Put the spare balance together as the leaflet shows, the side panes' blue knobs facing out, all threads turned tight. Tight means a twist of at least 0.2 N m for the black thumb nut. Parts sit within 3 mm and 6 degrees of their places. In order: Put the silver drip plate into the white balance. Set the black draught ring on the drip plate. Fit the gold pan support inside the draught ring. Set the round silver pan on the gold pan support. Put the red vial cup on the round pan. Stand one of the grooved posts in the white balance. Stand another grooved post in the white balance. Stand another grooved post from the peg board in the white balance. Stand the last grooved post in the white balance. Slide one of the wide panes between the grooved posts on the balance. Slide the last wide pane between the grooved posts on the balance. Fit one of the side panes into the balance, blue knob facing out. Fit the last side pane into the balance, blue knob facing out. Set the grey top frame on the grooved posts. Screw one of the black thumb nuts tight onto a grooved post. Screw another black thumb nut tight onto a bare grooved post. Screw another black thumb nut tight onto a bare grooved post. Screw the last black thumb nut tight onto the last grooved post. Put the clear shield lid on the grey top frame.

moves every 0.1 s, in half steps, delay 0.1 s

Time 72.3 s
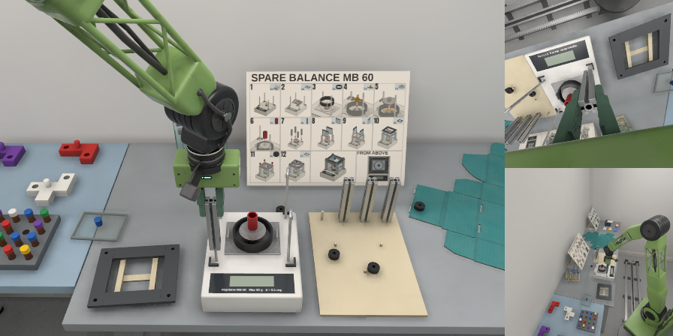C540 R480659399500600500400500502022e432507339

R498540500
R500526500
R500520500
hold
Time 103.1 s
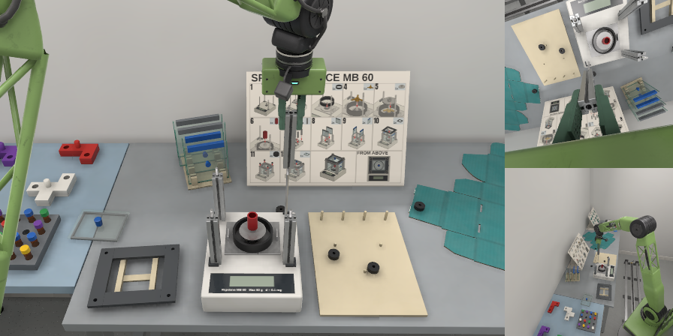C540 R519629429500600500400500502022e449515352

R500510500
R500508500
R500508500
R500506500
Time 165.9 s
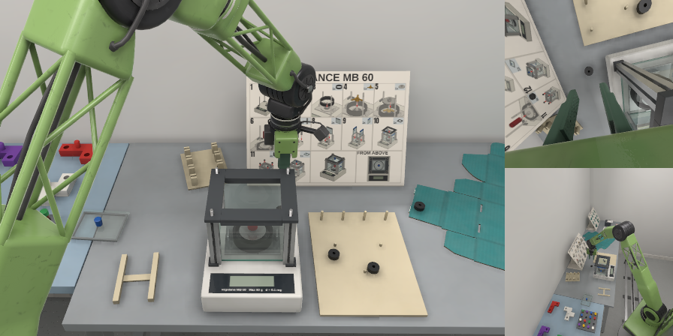C540 R518673448500600500500500400037e463535379

hold
R498508500500502500500
R498516500500504500500
R498532500500504500500
R498544500
R500552500
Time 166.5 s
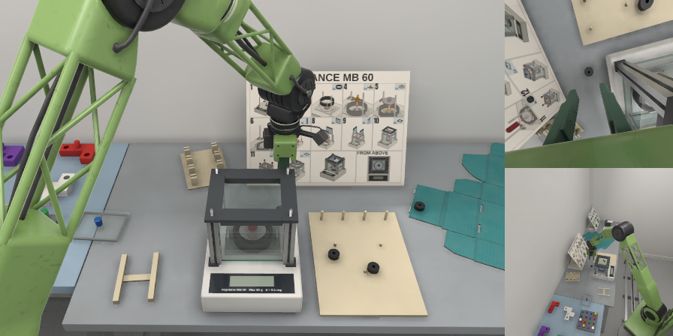C540 R517678448500600500498500400037e465537382

R500554500
R500556500
R500556500
R500554500
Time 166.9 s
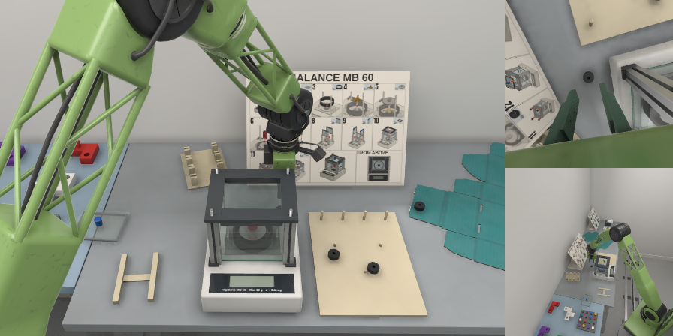C540 R517690448500600500498500400037e469543387

R500556500
R500554500
R500550500
R500538500
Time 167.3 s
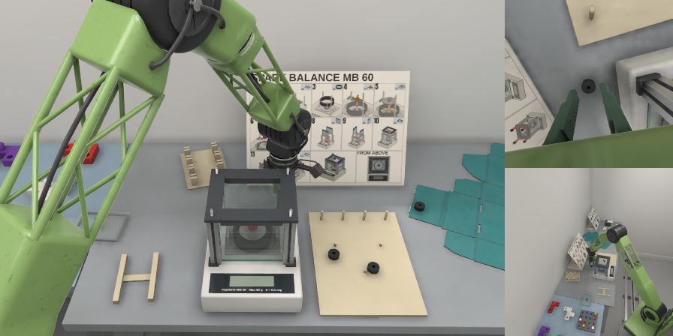C540 R517702448500600500498500400037e473549391

R500524500
R500512500
hold
hold
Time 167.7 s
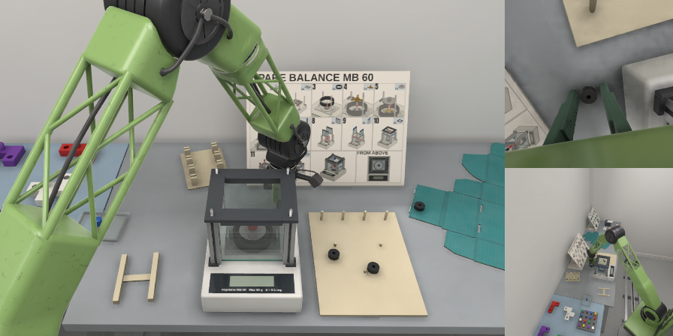C540 R517706448500600500498500400037e474551393

R500498500500500500479
hold
R500500500
hold
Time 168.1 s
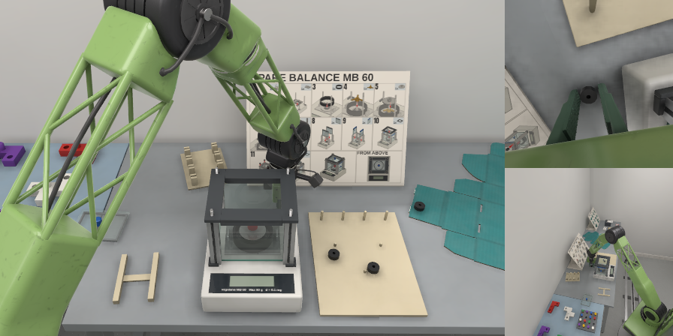C540 R517706448500600500498500400026e474551393

hold
hold
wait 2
R500488500
R500474500
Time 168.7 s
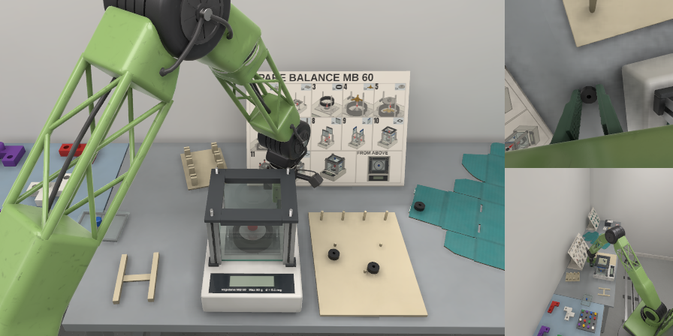C540 R517706448500600500498500400025e473550392

R500456500
R500446500
R500436500
R498434500
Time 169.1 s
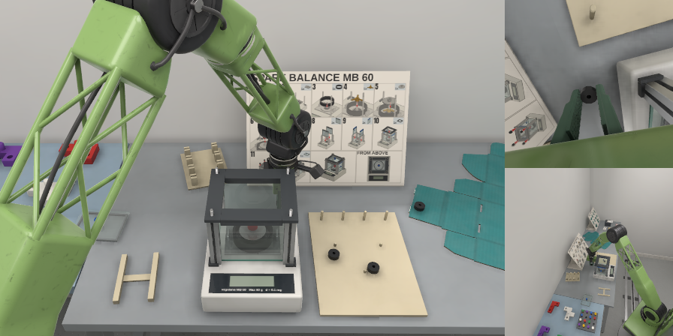C540 R517698448500600500498500400025e471546389

R500436500
R500436500
R500436500
R500434500500498500500
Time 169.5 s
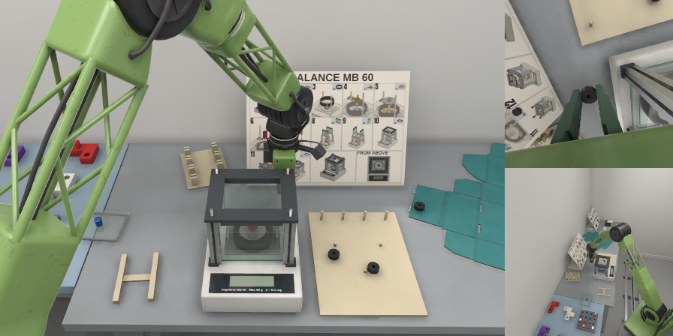C540 R517684448500600500498500400025e466539383

R498428500500486500500
R494420497500474500500
R481418491500468500500
R470422486500466500500
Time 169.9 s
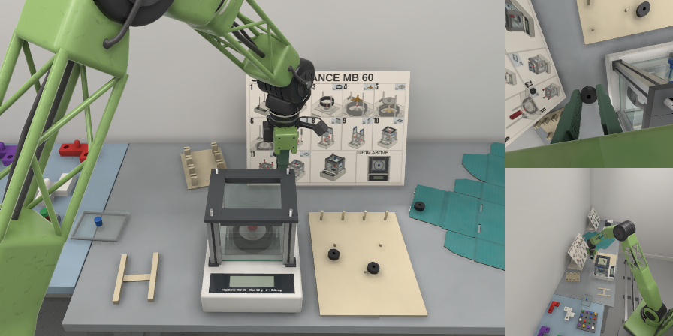C540 R517668448500600500507500400025e461532377

R456432480500464500500
R445442472500464500500
R430454466500464502500
R419462460498464502500
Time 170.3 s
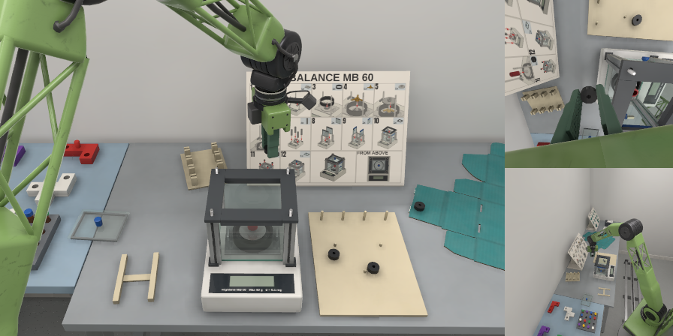C540 R506652442500600501536500407025e448521365

R413470457498464500500
R411474457500464500500
R421482460500466502500
R436492469500472502500
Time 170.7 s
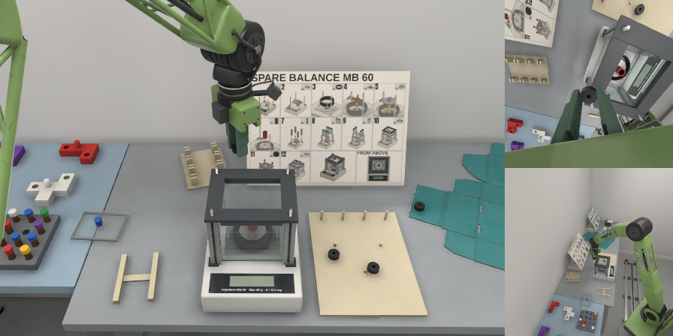C540 R490646434501600500557500418025e438514357

R464508483500482502500
R485518494500490500500
hold
R500504500500498500500
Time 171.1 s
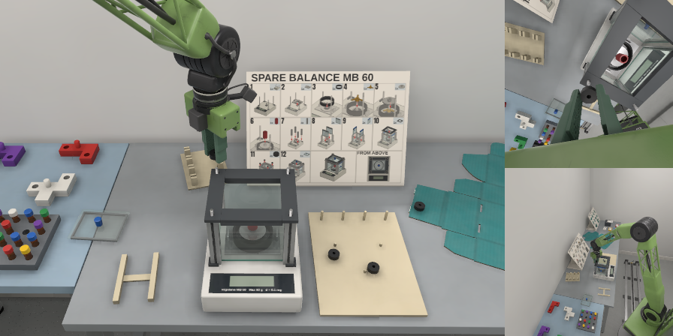C540 R481647430500600500569500427025e433511353

hold
hold
hold
hold
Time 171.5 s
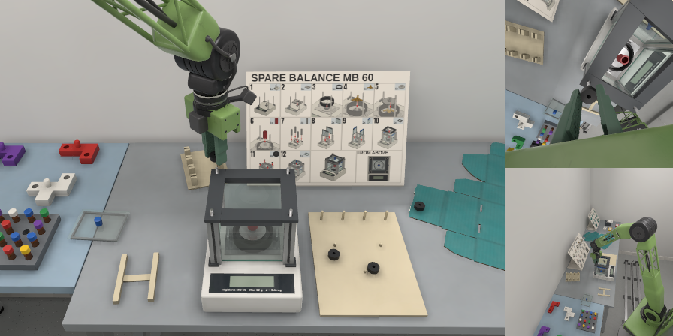C540 R481648430500600500569500428025e433512354

hold
R500502500
R500504500
R500508500
R500510500
R500510500
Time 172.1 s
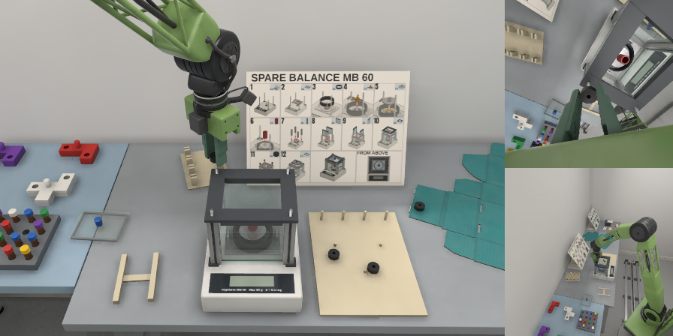C540 R481649430500600500569500428025e434512355

R500510500
R500510500
R500510500
R500510500
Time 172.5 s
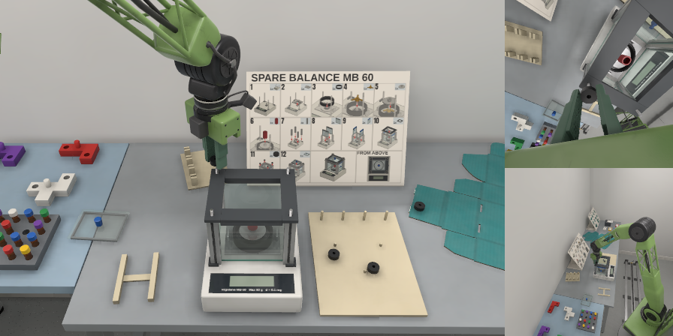C540 R481651430500600500569500428025e434512355

R500510500
R500512500
R500510500
R500510500
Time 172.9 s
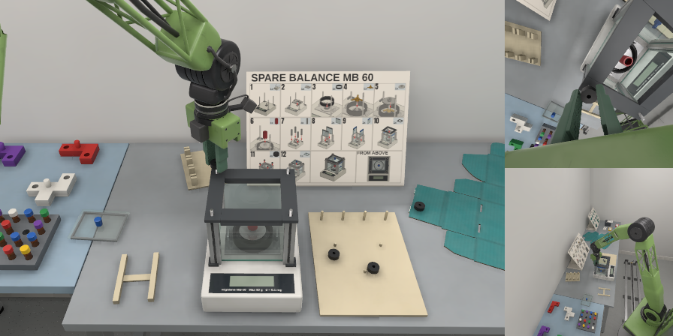C540 R481653430500600500569500428025e435513357

R500510500
R500510500
R500508500
R500500500
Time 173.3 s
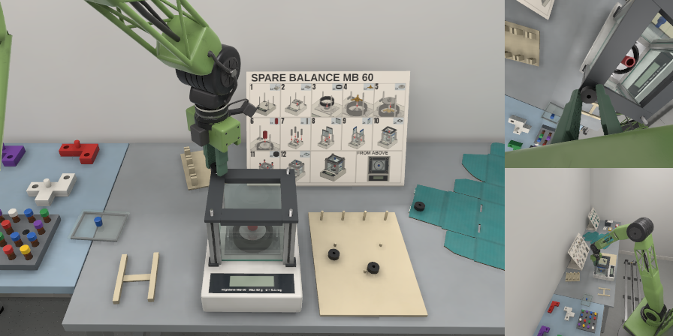C540 R481655430500600500569500428025e436514358

hold
hold
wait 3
R500500500500534500500
R500500500500568500500
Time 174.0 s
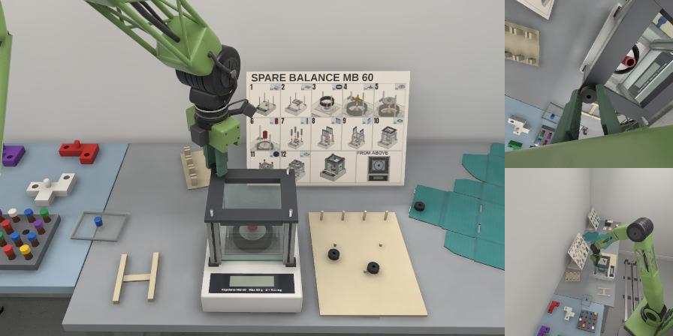C540 R481656430500600500562500422025e436514358

R500500500500582500500
R500500500500582500500
R500500500500582500500
R500500500500582500500
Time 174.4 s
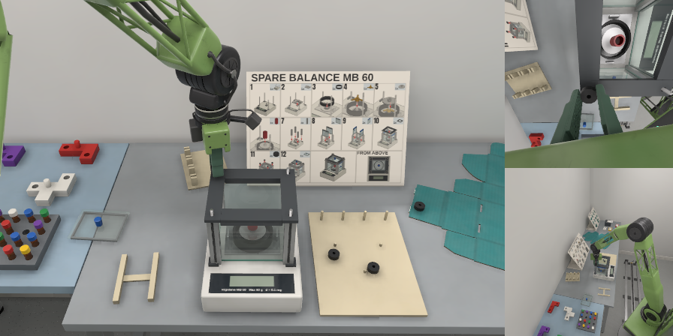C540 R481656430500600500514500401025e436514358

R500500500500582500500
R500500500500582500500
R500500500500582500500
R500500500500584500500
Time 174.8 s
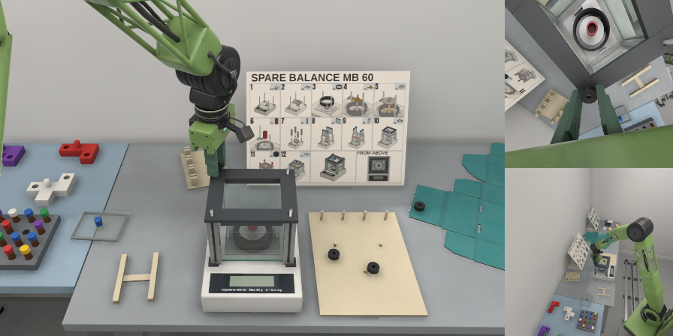C540 R481656430500600500455500411025e436514358

R500500500500584500500
R500500500500582500500
R500500500500582500500
R500500500500582500500
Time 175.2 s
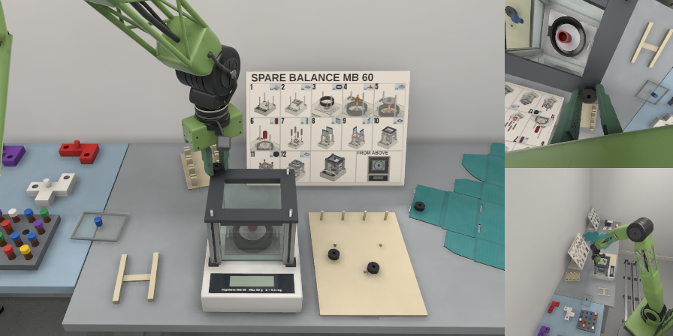C540 R481656430500600500412500453025e436514358

R502500500500582500500
R502500500500582500500
R500500500500584500500
R500500500500584500500
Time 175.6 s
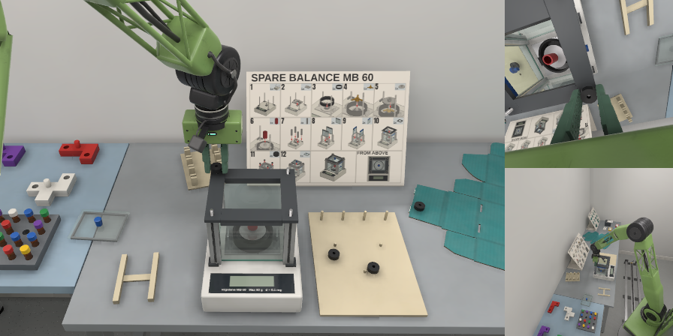C540 R481656430500600500401500512025e436514358

R500500500500582500500
R502500500500582500500
R502500500500582500500
R502500500500582500500
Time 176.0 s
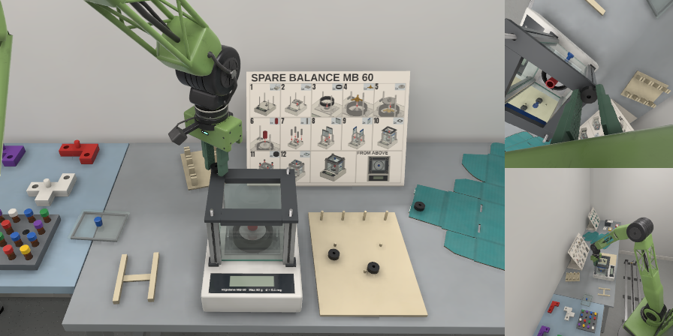C540 R481656430500600500431500572025e436514358

R500500500500582500500
R500500498500584500500
R500500498500584500500
R500500498500582500500
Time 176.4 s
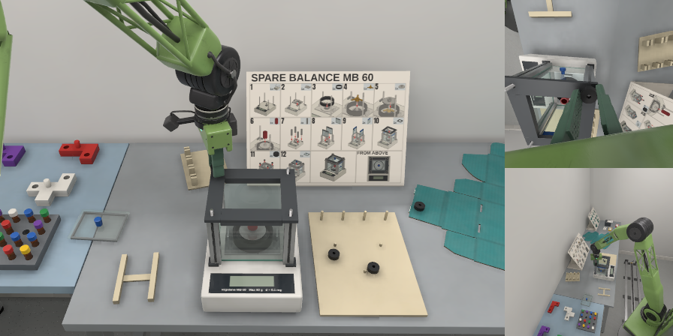C540 R481656430500600500477500597025e436514358

R500500498500582500500
R500500498500582500500
R500500498500582500500
R500500498500584500500
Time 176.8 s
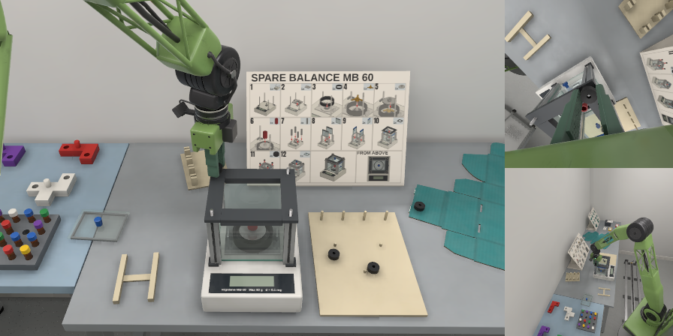C540 R481656430500600500544500590025e436514358

R500500498500584500500
R500500498500582500500
R500500498500582500500
R500500498500582500500
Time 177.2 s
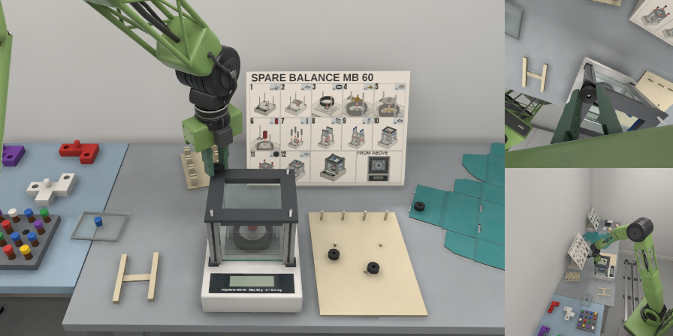C540 R481656430500600500584500555025e436514358

R500500498500582500500
R500500498500584500500
R500500498500584500500
R500500498500572500500
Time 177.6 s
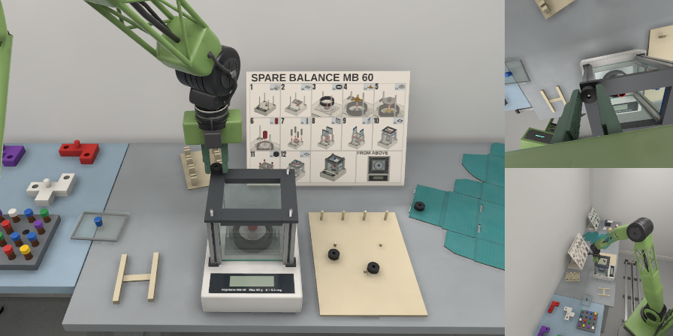C540 R481656430500600500600500496025e436514358

R500500498500542500500
hold
hold
R500500500500484500510
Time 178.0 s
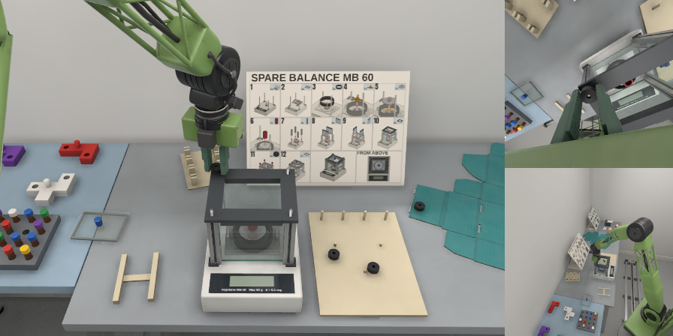C540 R481656430500600500596500470025e436514358

R500500500500466500508
R500500498500442500500
R500500498500426500500
R500500500500418500500
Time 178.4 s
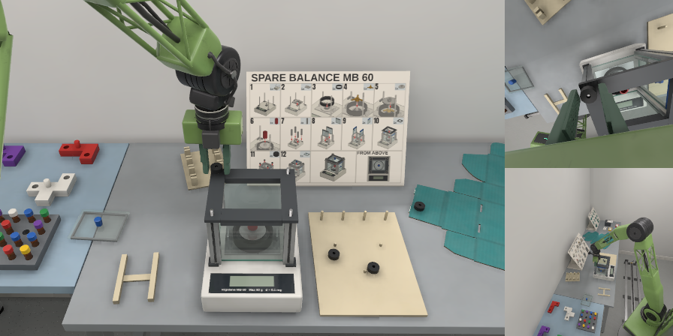C540 R481656430500600500600500508033e436514358

R500500502500416500500
R500500500500416500500
R500500500500416500500
R500500500500418500500
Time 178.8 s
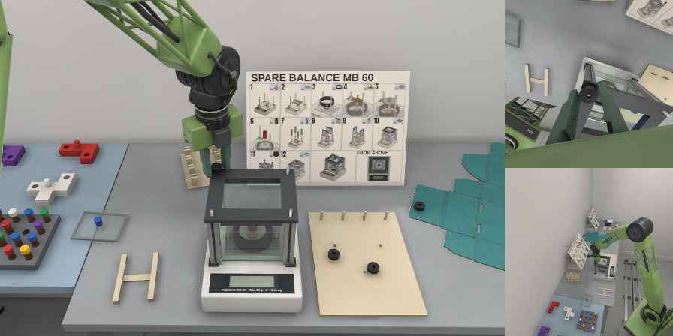C540 R481656430500600500581500559033e436514358

R500500500500418500500
R500500500500416500500
R500500500500416500500
R500500500500416500500
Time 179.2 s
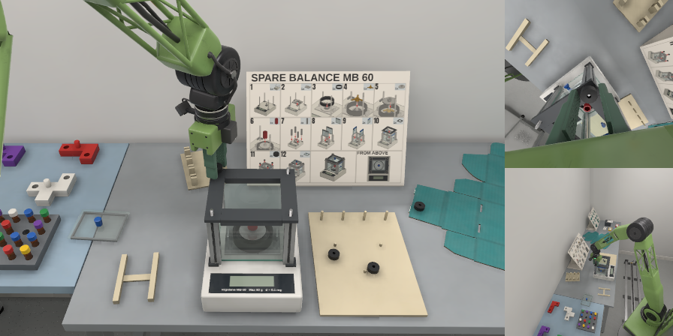C540 R481656430500600500532500595033e436514358

R500500500500418500500
R500500500500418500500
R500500500500416500500
R500500500500416500500
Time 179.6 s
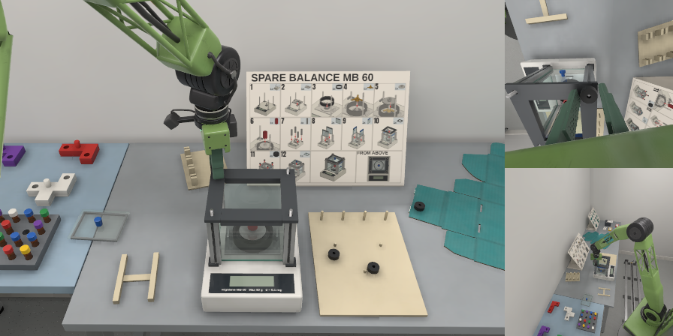C540 R481656430500600500472500596033e436514358

R500500500500416500500
R500500500500416500500
R500500500500418500500
R500500500500418500500
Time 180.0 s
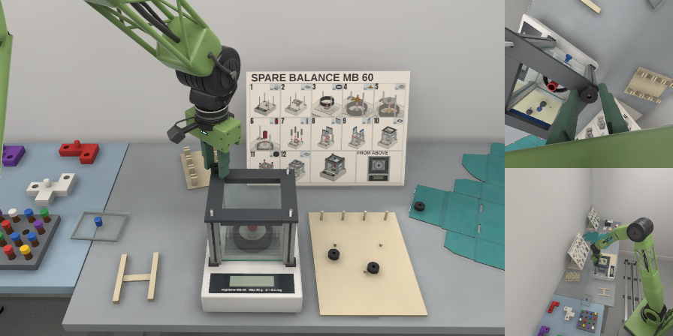C540 R481656430500600500417500555033e436514358

R500500500500416500500
R500500500500416500500
R500500500500416500500
R500498500500416500500
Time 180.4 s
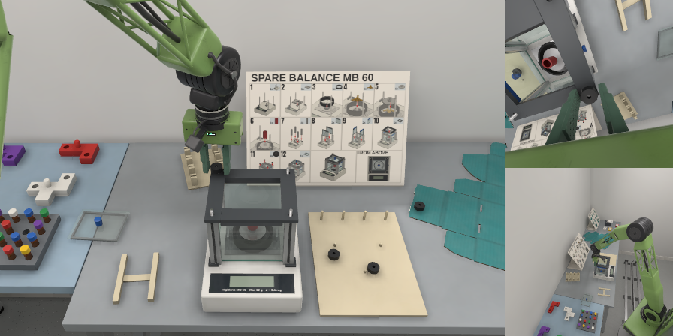C540 R481656430500600500400500504033e436514358

R500498500500418500500
R500500500500418500500
R500500500500416500500
R500500500500416500500
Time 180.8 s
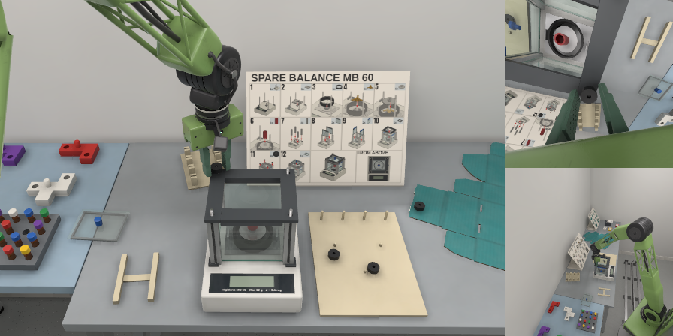C540 R481656430500600500416500446033e436514358

R500500500500416500500
R500500500500418500500
R500500500500418500500
R500500500500416500500
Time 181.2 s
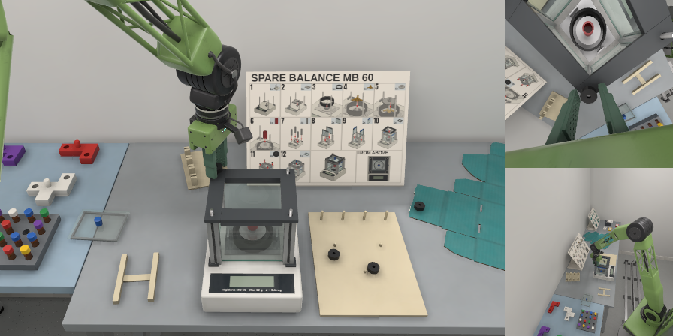C540 R481655430500600500463500407033e436514358

R500500500500416500500
R500500500500416500500
R500500500500416500500
R500500500500418500500
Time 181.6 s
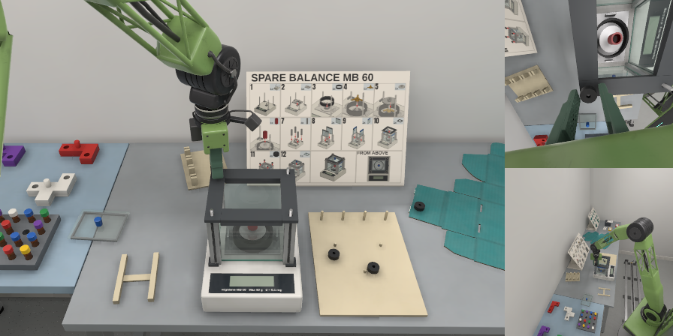C540 R481656430500600499531499405033e436514358

R500500500502418500500
R500500500502438500500
R500500500500470500500
hold
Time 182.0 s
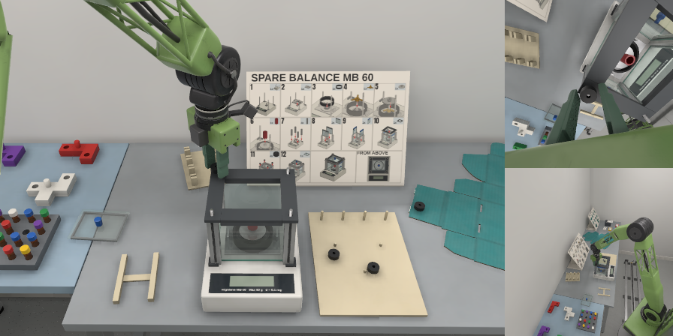C540 R481656430500600500568500426033e436514358

R500500500500500500483
hold
hold
hold
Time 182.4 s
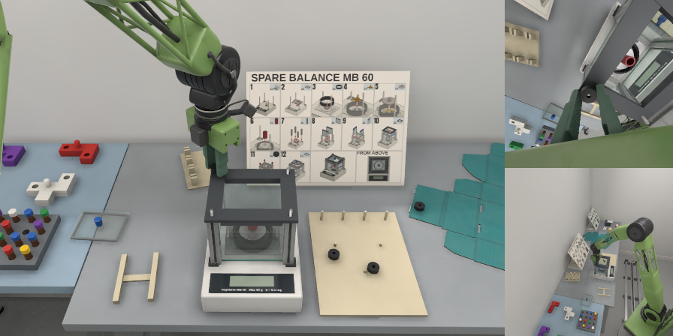C540 R481656430500600500568500427025e436514358

hold
hold
hold
R500498500500522500500
R500500500500554500500
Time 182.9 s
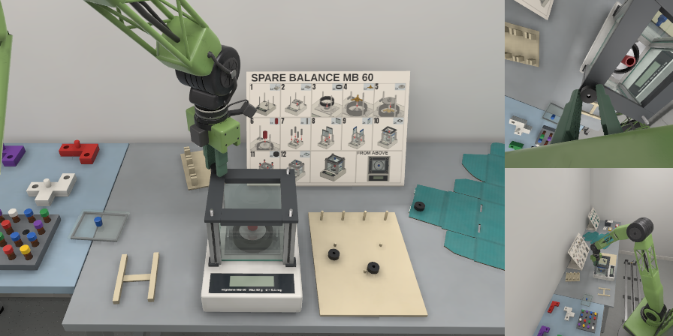C540 R481656430500600500567500426025e436514358

R500500500500576500500
R500500500500582500500
R500500500500582500500
R500500500500582500500
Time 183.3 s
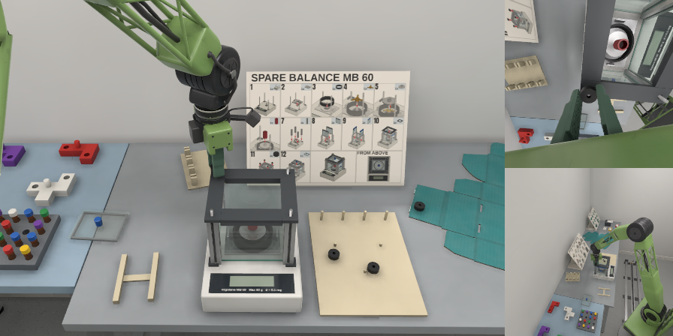C540 R481656430500600500519500402025e436514358

R500500500500582500500
R500500500500582500500
R500500500500582500500
R500500498500582500500
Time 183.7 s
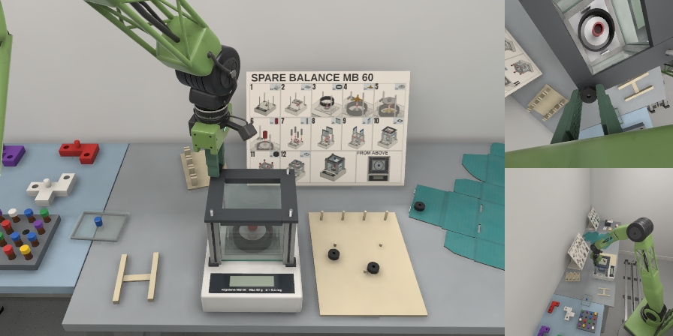C540 R481656430500600500467500406025e436514358

R500500498500584500500
R500500498500584500500
R500500498500582500500
R500500498500582500500
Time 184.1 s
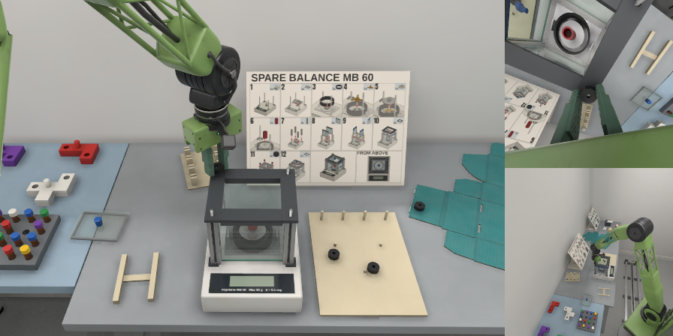C540 R481656430500600500418500442025e436514358

R500500498500582500500
R500500498500582500500
R500500498500582500500
R500500498500582500500
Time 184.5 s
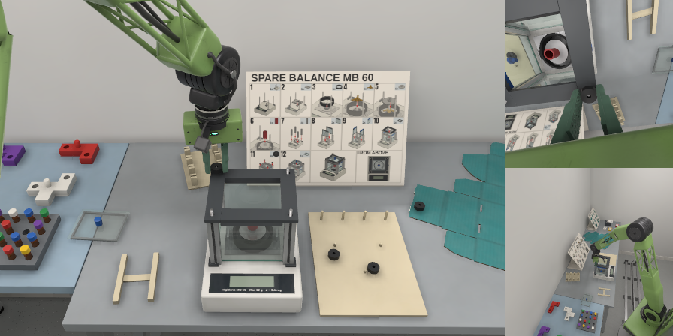C540 R481656430500600500400500507025e436514358

R500500498500582500500
R500500498500582500500
R500500498500582500500
R500500498500582500500
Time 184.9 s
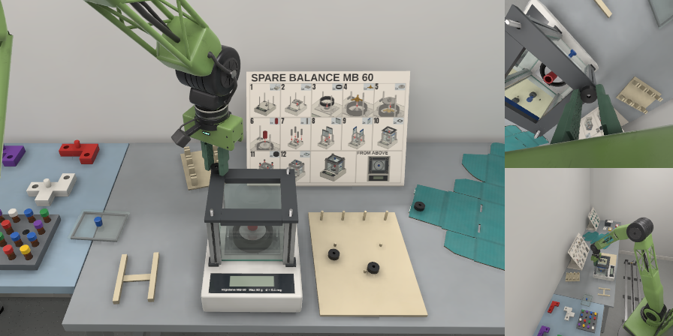C540 R481656430500600500417500556025e436514358

R500500498500584500500
R500500498500584500500
R500500500500582500500
R500500500500582500500
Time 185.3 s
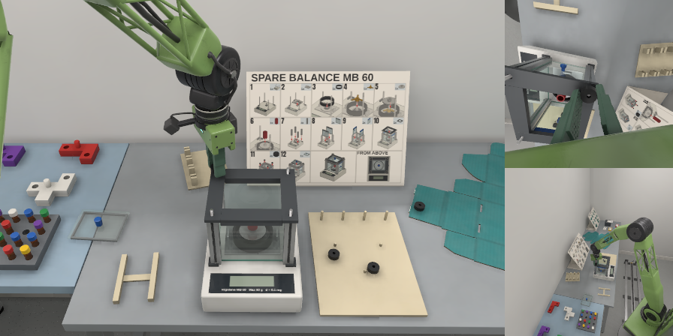C540 R481656430500600500465500594025e436514358

R500500500500582500500
R500500500500582500500
R500500500500582500500
R500500500500582500500
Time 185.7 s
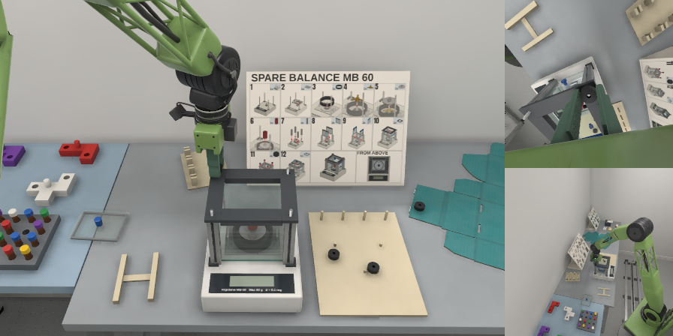C540 R481656430500600500532500595025e436514358

R500500500500582500500
R500500500500582500500
R500500500500582500500
R500500500500582500500
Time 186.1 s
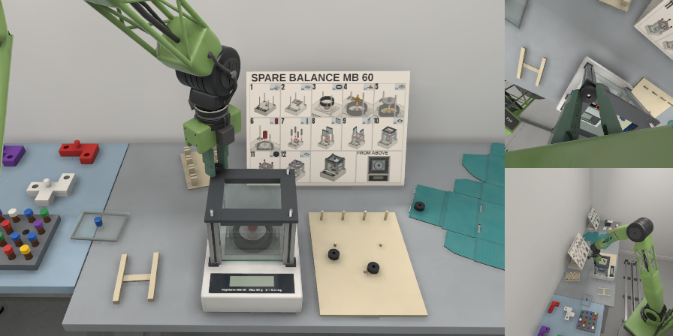C540 R481656430500600500575500566025e436514358

R500500500500584500500
R500500500500584500500
R500500500500582500500
R500500500500580500500
